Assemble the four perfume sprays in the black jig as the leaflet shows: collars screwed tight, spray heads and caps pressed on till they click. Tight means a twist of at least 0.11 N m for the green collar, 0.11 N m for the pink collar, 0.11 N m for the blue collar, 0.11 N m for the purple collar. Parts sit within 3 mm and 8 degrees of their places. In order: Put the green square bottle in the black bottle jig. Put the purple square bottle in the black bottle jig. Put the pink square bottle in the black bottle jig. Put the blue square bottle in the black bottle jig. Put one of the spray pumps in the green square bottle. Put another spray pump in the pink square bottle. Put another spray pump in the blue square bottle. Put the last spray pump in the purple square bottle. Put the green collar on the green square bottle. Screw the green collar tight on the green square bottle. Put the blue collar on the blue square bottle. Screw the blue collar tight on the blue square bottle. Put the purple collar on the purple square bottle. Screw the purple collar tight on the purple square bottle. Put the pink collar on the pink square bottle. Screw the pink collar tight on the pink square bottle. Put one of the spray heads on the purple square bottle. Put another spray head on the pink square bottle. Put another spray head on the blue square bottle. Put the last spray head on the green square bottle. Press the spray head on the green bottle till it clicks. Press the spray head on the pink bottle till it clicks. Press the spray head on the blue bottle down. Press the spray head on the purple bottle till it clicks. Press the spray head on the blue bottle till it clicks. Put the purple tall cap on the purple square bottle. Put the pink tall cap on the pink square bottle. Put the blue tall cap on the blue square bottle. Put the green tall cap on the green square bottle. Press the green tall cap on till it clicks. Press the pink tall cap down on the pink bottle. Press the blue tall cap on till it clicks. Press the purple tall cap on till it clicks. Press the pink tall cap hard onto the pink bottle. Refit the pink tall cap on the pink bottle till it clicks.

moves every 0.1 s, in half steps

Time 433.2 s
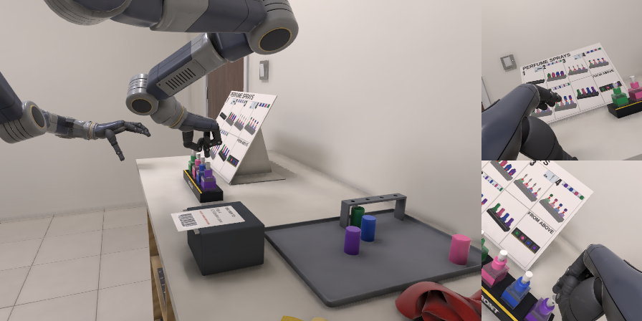C514 R477550458521594527578467554000t521544580i518545624m506544574r490540566l478539560e509477404 L408559523573566484433566467096t515512623i521394624m504394625r487393622l472396602e360530452

R476492558
R480508546
R488516527
R493514512e489508512
R499512502e494500508
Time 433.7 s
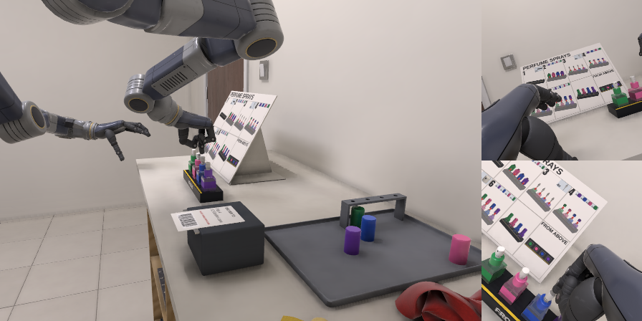C514 R472551469522594526578467554000t521544580i518545624m506544574r490540566l478539560e504480410 L408559524573566484433566467096t515512623i521394624m504394625r487393622l472396602e360530452

R501508498e496504503
R499508497e496506503
R499510497
R501510498
R500512496
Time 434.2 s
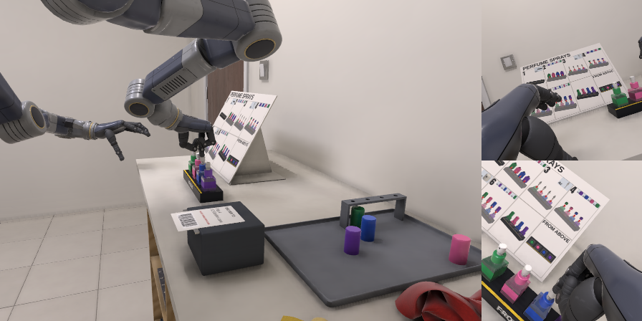C514 R472553469522594527577467554000t521544580i518545624m506544574r490540566l478539560e504480411 L408559523573566484433566467096t515512623i521394624m504394625r487393622l472396602e360530452

R500516496
R499518497
R499522497
R499522497497500501500i499503501
hold
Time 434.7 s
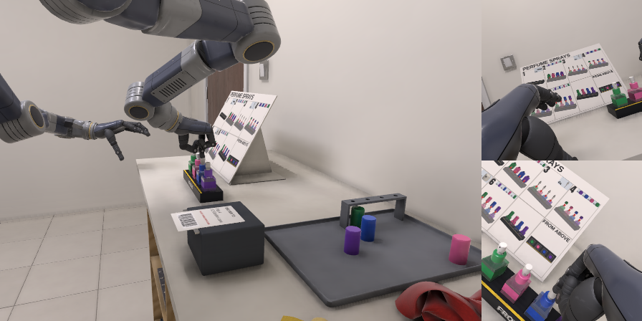C514 R472554469522593528577466553000t521544580i518546624m506544574r490540566l478539560e503482411 L407558523573566484433567468096t515512623i521394624m504394625r487393622l472396602e360530452

R500522496
Ri499503501
hold
Ri499503501
hold
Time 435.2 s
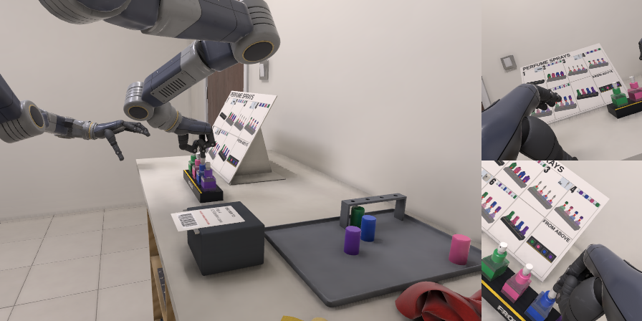C514 R472554469523593528577465553000t521544580i517548625m506544574r490540566l478539560e503482411 L407559523573566484433567468096t515512623i521394624m504394625r487393622l472396602e360530452

hold
hold
hold
R502506496
R504490493
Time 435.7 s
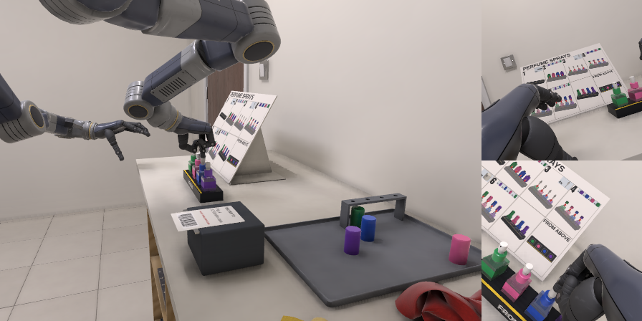C514 R472554469522594527577467554000t521544580i517549625m506544574r490540566l478539560e503482411 L407559523573566484433566467096t515512623i521394624m504394625r487393622l472396602e360530452

R516476482497506501500i500501500e514482487
R531468462498512504500e523476474
R550472440498520504500i500499500e534480457
R564482425495526504500i500498500e542484441
R573490417495530506500e541488431
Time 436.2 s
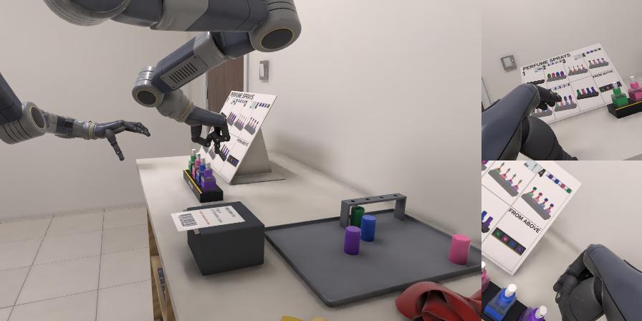C514 R485548455523595520586471541000t521544580i517548625m506544574r490540566l478539560e511477401 L408559523573566484433566468096t515512623i521394624m504394625r487393622l472396602e360531452

R577498414494536508500i500499500e540492424
R579500415494540508500e536496419
R579498415494542508500e529494418
R578498412494544511500e523492413
R578498412494546511500e521488409
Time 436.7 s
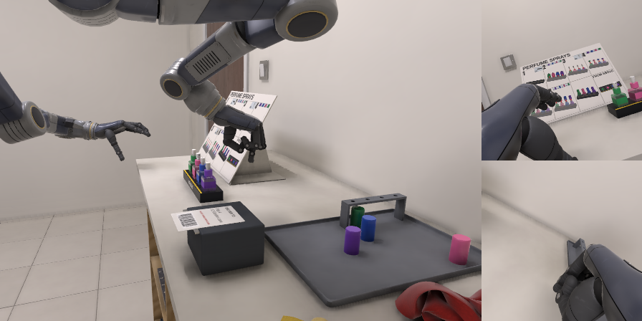C514 R504548434520598508597480510000t521544580i517548625m506544574r490540566l478539560e520474378 L408559523573566484433566467096t515512623i521394624m504394625r487393622l472396602e360531452

R578500412496546512500e513488407
R580500413497548510500e508490407
R580498413499546511500e498490406
R578500412499544511500e493486410
R578498412501544512500e487486414
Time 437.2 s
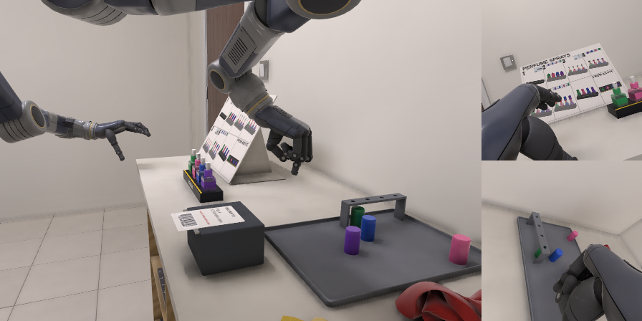C514 R528548407509600499593491464000t521544580i517548625m506544574r490540566l478539560e521471352 L408559523573566484433566468096t515512623i521394624m504394625r487393622l472396602e360530452

R578498412502542510500e482492418
R575502413503536508500e479490428
R572506418501532507500
R561520431502526505500
R544536446503520504500
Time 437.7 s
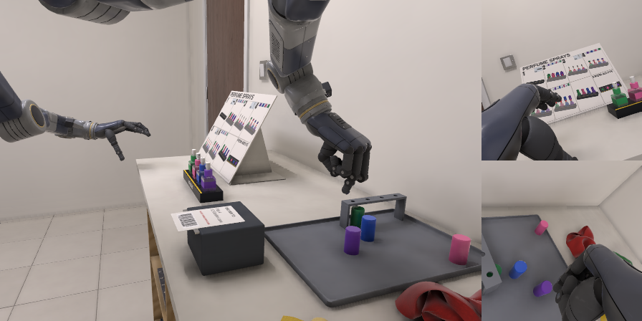C514 R547551386501600500578499437000t521544580i517548625m506544574r490540566l478539560e516470333 L408559523573566484433566468096t515512623i521394624m504394625r487393622l472396602e360530452

R527544467501512503500
R513542484499508502500e503520506
R500524496e503512506
R498506499e503502504
Re501502503
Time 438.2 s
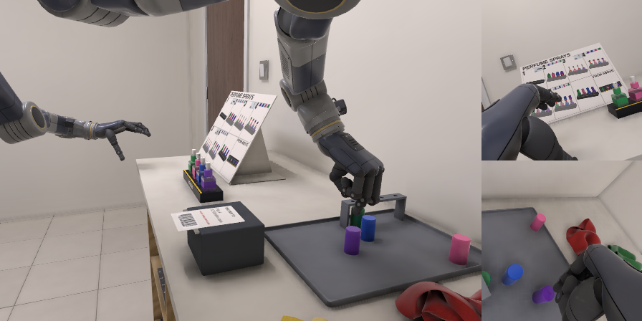C514 R550559383500600500575500433000t521544580i517548625m506544574r490540566l478539560e516474332 L408559523573567484433566468096t515512623i521394624m504394625r487393622l472396602e360531452

hold
hold
hold
R497498501
R496498503
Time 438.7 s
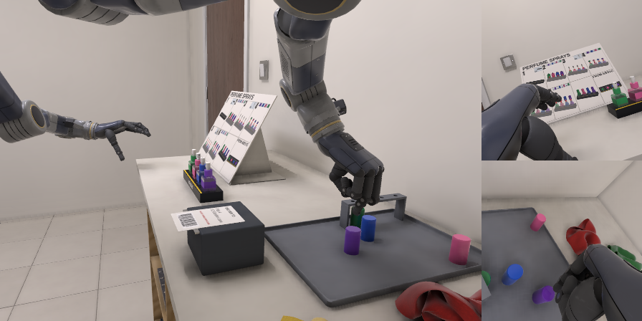C514 R550559383500600500575500433000t521544580i517548625m506544574r490540566l478539560e516474332 L408559523573566484433566468096t515512623i521394624m504394625r487393622l472396602e360530452

hold
R496498500
hold
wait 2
Rt499500502i500503501m500500501
Rt499498518i499517504m499501512
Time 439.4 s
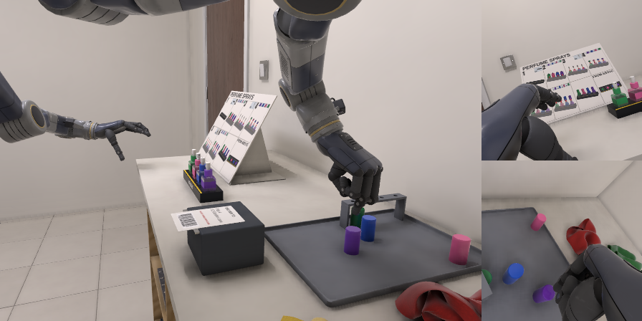C514 R550559383500600500575500433000t521544582i517550625m506544575r490540566l478539560e516474332 L408559523573566484433566468096t515512623i521394624m504394625r487393622l472396602e360530452

Rt496481538i501536504m499511532
Rt495458540i503543501m499541546
R498498499t495449523i505535497m500554535l501500500
Ri503522496m501544516
Rt499483498i504514496m501527502
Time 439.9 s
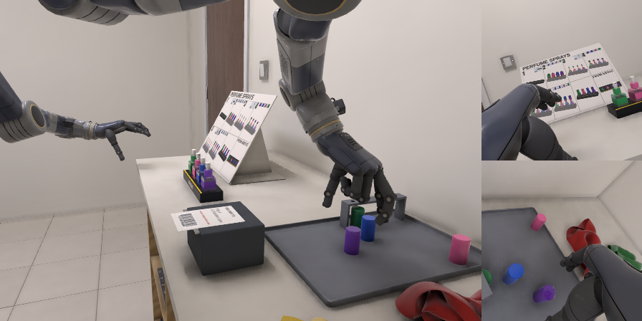C514 R550559383500600500575500433086t515494625i521597627m505595625r490540566l478539560e516474332 L408559523573566484433566468096t515512623i521394624m504394625r487393622l472396602e360530452

Rt500493498
hold
hold
R496498498501500498500t500509501i501499499m500495500
R497498496t500517502i501491500m500488500
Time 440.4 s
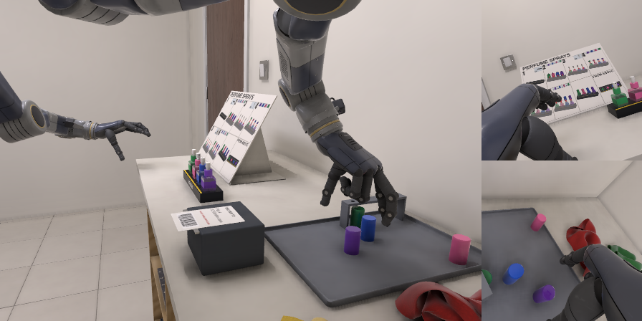C514 R549558383500600500575500433093t515493624i523599626m506603625r490540566l479539560e516474332 L408559523573566484433566468096t515512623i521394624m504394625r487393622l472396602e360530452

Rt500516501m500488500
Rt500513500i500494498m500488500
Rt500512500i500493499m500488500
Rt500514500i500489500m500488500
Rt500506500i500488500m500488500
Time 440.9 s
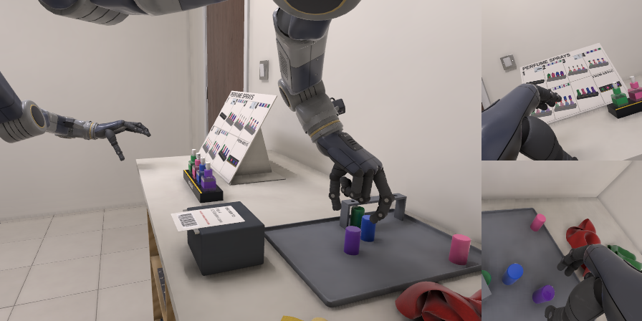C514 R550559383500600500575500433052t515516625i524583626m506583625r490540566l479539560e516474331 L408559523573566484433566468096t515512623i521394624m504394625r487393622l472396602e360530452

Rt500503500i500488500m500490500
Rt500502500i500495500m500495500
Ri500496500m500497500
Rt500499500i500499500m500499500
Rt500506499i499495499m500495499r500500499l500501499
Rt500502500i500499500m500499500r501500500
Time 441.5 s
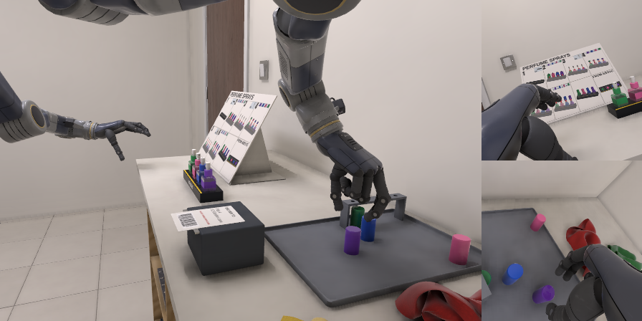C514 R550558383500600500575500433040t515518624i524574625m506574625r490540566l478539560e516474331 L408559523573566484433566468096t515512623i521394624m504394625r487393622l472396602e360530452

Rt500507499i500497499m500498499r500500499
Rt500499500i500502500m500502500r500500501l501500500
R497498496
hold
Rm500500501
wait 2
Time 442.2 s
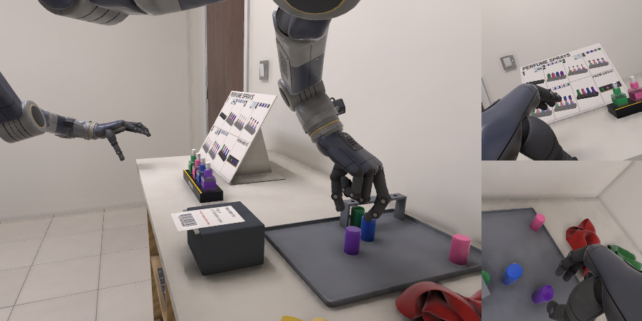C514 R550558383500600500575500433039t515520624i523574625m506574625r490540566l479539559e516474331 L408559523573566484433566468096t515512623i521394624m504394625r487393622l472396602e360530452

R498516499
R497532501
R497538501
R498536499500500500500e504518514
R496530498
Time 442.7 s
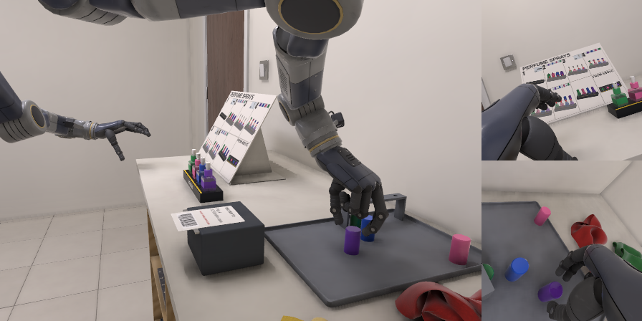C514 R550565383500600500575500433039t515520624i523574625m506574625r490540566l479539559e516479333 L408559523573566484433566468096t515512623i521394624m504394625r487393622l472396602e360530452

R496522498
R498512499
hold
hold
Rt500503501i500497501m500495500
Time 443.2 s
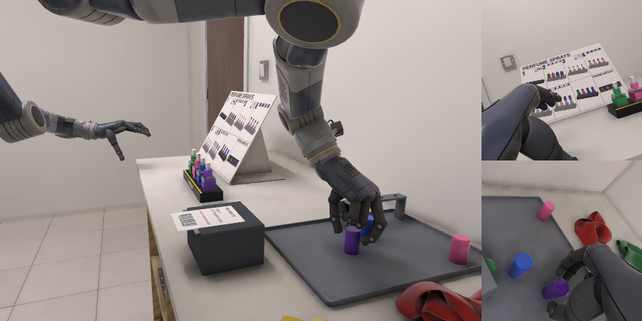C514 R550570383500600500575500434039t515520624i523574625m506574626r490540566l479539559e516481334 L408559523573566484433566468096t515512623i521394624m504394625r487393622l472396602e360530452

Rt500510501i500489501m500489500
Rt501510498i500495499m500495498r500500499
Rt500503499i500496499m500497499
Rt500504499i500496499m500498499
Rt501517496i499489498m500491498r500500498l500500499
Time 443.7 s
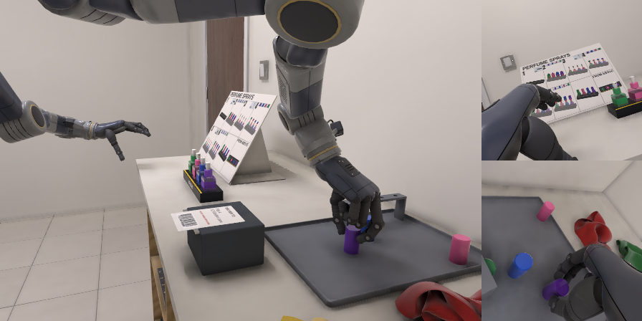C514 R550570383500600500575500434021t515529624i524565625m506565624r490540566l479539559e516481334 L408559523573566484433566468096t515512623i521394624m504394625r487393622l472396602e360530452

Rt503532488i498483495m500484494r500500497l500500497
Rt505539480i497479492m499481491r500500497
Rt504534484i497482493m499483492r500500497l501500498
Rt503529487i497483494m500484493r500500497l501501498
Rt502525490i498485495m501486494l501501498
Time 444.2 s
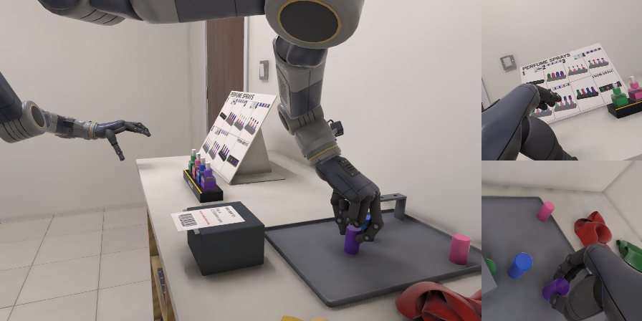C514 R550570383500600500575500434017t516532624i523564625m506564624r490540561l479540556e516481334 L408559523573566484433566468096t515512623i521394624m504394625r487393622l472396602e360530452

Rt502521492i499488496m500489496r500500497l500500498
Rt501517494i499490497m499491497l500500498
Rt501514496i498492498m499492498r500501497l500500498
Rt500512497i498493498m500493498l500501498
R496494500t501511497
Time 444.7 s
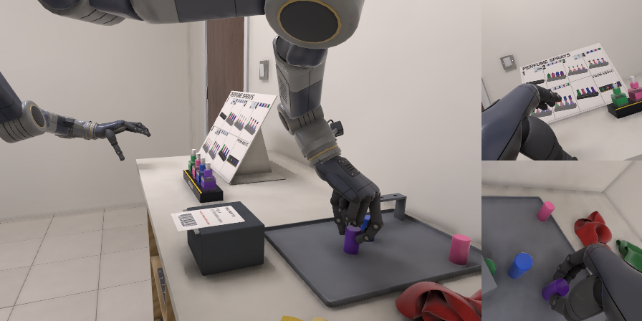C514 R550570383500600500575500434019t515530624i524564625m506564625r490541557l478541552e516481334 L408559523573566484433566468096t515512623i521394624m504394625r487393622l472396602e360530452

R490470506500498500500m500494498r500501499l500501499
R483446516500496500500i499494499l500501499
R464432533500488500500r499501499e507460508
R443432552500480500500i499493498r499501499e511462522
R431438567500472500500e515474535
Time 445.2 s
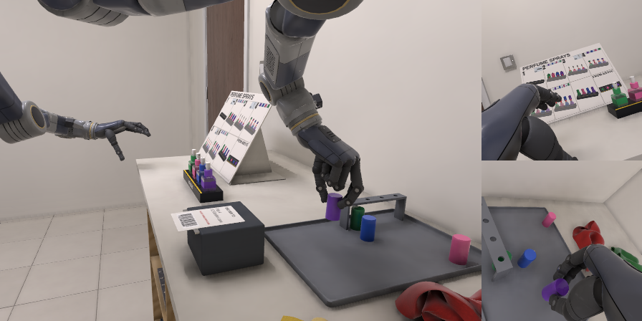C514 R540555392500600500582500442019t516530624i524564625m506564625r490542556l478542551e517474335 L408559523573566484433566468096t515512623i521394624m504394625r487393622l472396602e360530452

R424448575500468500500e515482549
R421456578500464500500t500511497i499494498m500495498r500501500e517484559
R418460579499460502500e516486565
R417468581499458502500e516490569
R416476582502456501500e511496578
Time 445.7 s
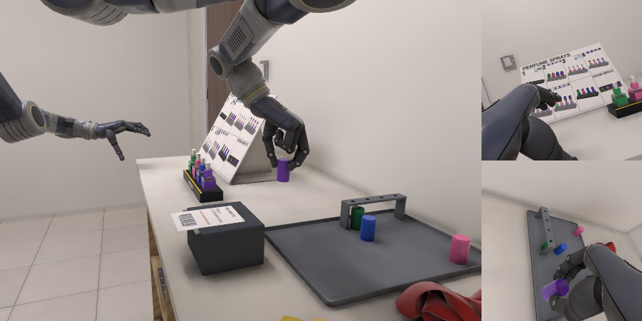C514 R519544414500600500597500476019t515530624i524564625m506564625r490543556l478542551e521469351 L408559523573566484433566468096t515512623i521394624m504394625r487393622l472396602e360530452

R416482582502456501500t501513496i499493498m500494497e506498587
R414488581500456500500e501504593 Le500498504
R413492583500458500500e496508597
R413496583502460501500t501515496i499492498m500493498e487510597 Le501504503
R416498582502462501500t501516495i498491497m500492497e481508596
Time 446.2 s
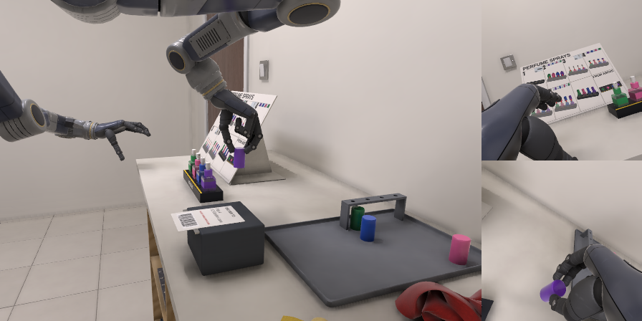C514 R495542437500600500599500515018t515530624i524564625m506564625r490543556l478542551e521470376 L408559523573566484433566468096t515512623i521394624m504394625r487393622l472396602e360529452

R418500579500466500500e472514596
R426500572500474500500e470510588
R437504560502480501500t501515496i499492498m500493497e470512570
R453508546502486501500e476512550
R466512530502492501500e480512537
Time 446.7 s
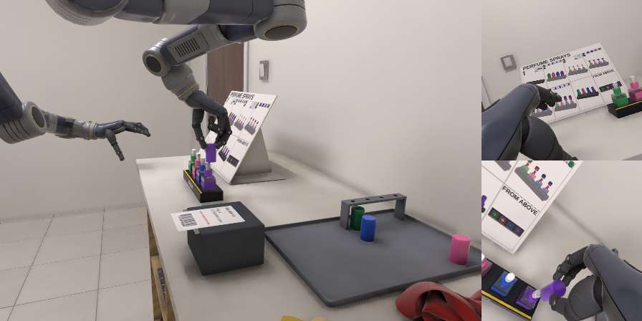C514 R479543454500600500594500535018t515530624i524564625m506564624r490543556l478542551e513473397 L408559523573566484433566467096t515512623i521394624m504394625r487393622l472396602e360531452

R484510514
R494504503t501514496m500494498
Rt501513496i498493498
Rt501512496
Rm500495498
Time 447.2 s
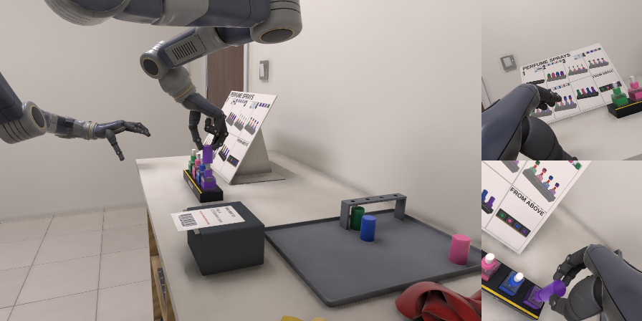C514 R477545456500600500594500535019t515530624i523564625m506564625r490543556l478542551e512474400 L408559523573566484433566468096t515512623i521394624m504394625r487393622l472396602e360531452

Ri499493498
R502498496t501514496m500494498
Rt501516496i499492498m500493498
Rt501516495i499491497m500493497
hold
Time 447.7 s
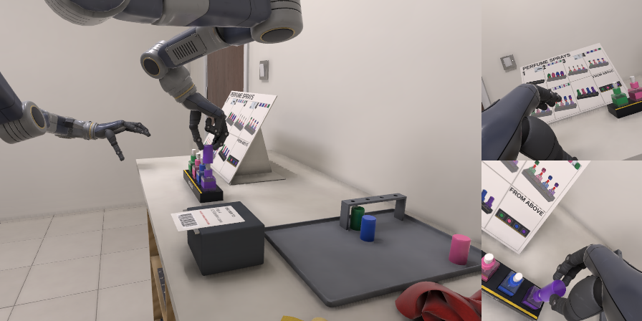C514 R477544455500600500594500535018t515530624i524564625m506564625r490543556l478542551e512474400 L408559523573566484433566468096t515512623i521394624m504394625r487393622l472396602e360531452

R501500498t501514496i498492497m500493497
hold
R499502497501500498500
R497508496505500496500
R497516496507500495500t501516495i499492498
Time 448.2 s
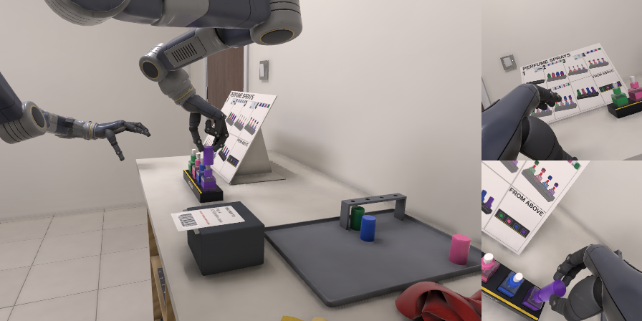C514 R477546455502600502593497535019t515530624i523564625m506564625r490543556l478542551e512475400 L408559523573566484433566468096t515512623i521394624m504394625r487393622l472396602e360531452

R498520499
R498520499
R499518497
R499516497
R499514497
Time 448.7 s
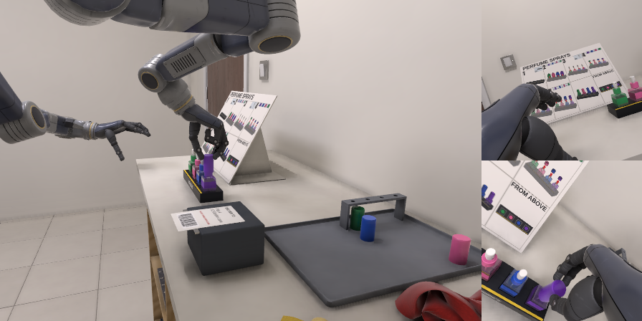C514 R477551455503600504594496535019t515530624i524564625m506564625r490543556l478542551e511478401 L408559523573566484433566468096t515512623i521394624m504394625r487393622l472396602e360531452

R499512497t501514496
R501508498
R501506498
hold
hold
Rt501511497i499494498m500495498
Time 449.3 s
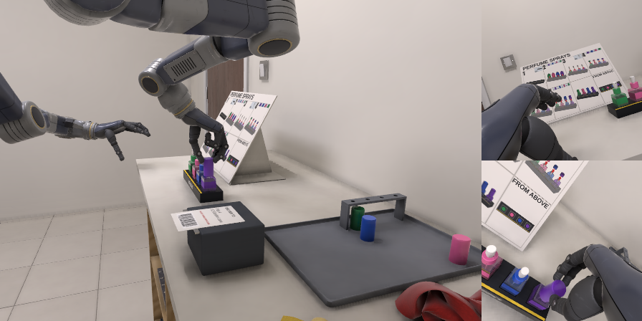C514 R477553455503600504593496535019t515529624i524564625m506564625r490543556l478542551e511480401 L408559523573566484433566468096t515512623i521394624m504394625r487393622l472396602e360531452

Rt500504499i500498499m500498499
Rt500499500i500501500m500501500
Rt500498500i500502500m500502500
Rt500497500i500503500m500503500
Rt500496500i500504500m500504500
Rt500492500i500508500m500507500r500499502l501498502
Rm500506500r500498506l500499503
